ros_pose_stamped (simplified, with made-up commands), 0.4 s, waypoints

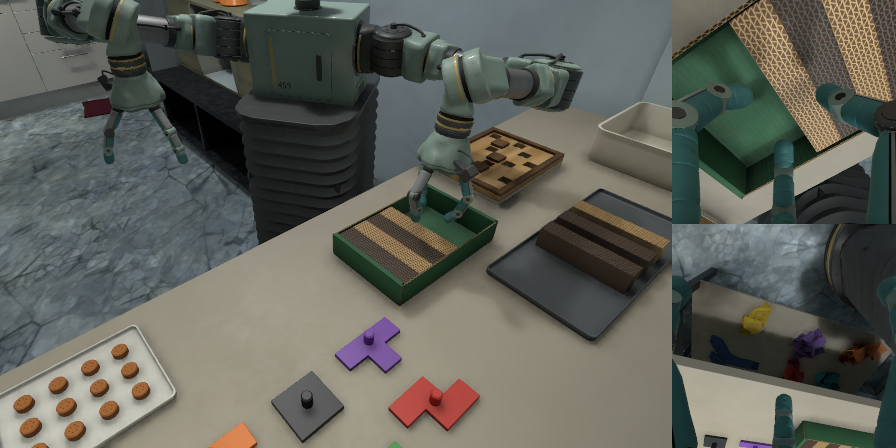R 460 -187 972, 0 0 -100, -71 71 0, 142, tips 0 -82 146, 71 41 146, -71 41 147. L 436 367 906, 16 -10 -98, 81 -55 19, 56, tips 0 36 147, 31 -18 147, -31 -18 146. Base. Camera 1089 376 1364, -76 -22 -61, -27 96 -1
right_pose: {position: {x: 0.4598, y: -0.1875, z: 0.9715}, orientation: {x: -0.382, y: 0.924, z: 0.001, w: 0.001}}
right_gripper: {position: 0.1421}
right_thumb: {thumb_x: 0.0000, thumb_y: -0.0818, thumb_z: 0.1464}
right_index: {index_x: 0.0707, index_y: 0.0414, index_z: 0.1461}
right_middle: {middle_x: -0.0712, middle_y: 0.0409, middle_z: 0.1466}
left_pose: {position: {x: 0.4355, y: 0.3671, z: 0.9063}, orientation: {x: 0.879, y: 0.467, z: 0.045, w: 0.082}}
left_gripper: {position: 0.0561}
left_thumb: {thumb_x: 0.0000, thumb_y: 0.0365, thumb_z: 0.1471}
left_index: {index_x: 0.0309, index_y: -0.0181, index_z: 0.1467}
left_middle: {middle_x: -0.0309, middle_y: -0.0182, middle_z: 0.1465}
base: {forward: 0.0000, left: 0.0000, turn_left: 0.000}

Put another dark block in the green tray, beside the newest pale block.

right_pose: {position: {x: 0.4591, y: -0.1868, z: 0.9718}, orientation: {x: -0.382, y: 0.924, z: 0.000, w: 0.001}}
right_thumb: {thumb_x: 0.0000, thumb_y: -0.0821, thumb_z: 0.1466}
right_index: {index_x: 0.0706, index_y: 0.0414, index_z: 0.1462}
right_middle: {middle_x: -0.0709, middle_y: 0.0411, middle_z: 0.1466}
left_pose: {position: {x: 0.4196, y: 0.5369, z: 0.9124}, orientation: {x: 0.884, y: 0.465, z: 0.015, w: 0.031}}
left_gripper: {position: 0.0560}
left_thumb: {thumb_x: 0.0000, thumb_y: 0.0367, thumb_z: 0.1467}
left_index: {index_x: 0.0307, index_y: -0.0181, index_z: 0.1465}
left_middle: {middle_x: -0.0307, middle_y: -0.0180, middle_z: 0.1465}
base: {forward: 0.0001, left: 0.0001, turn_left: 0.000}
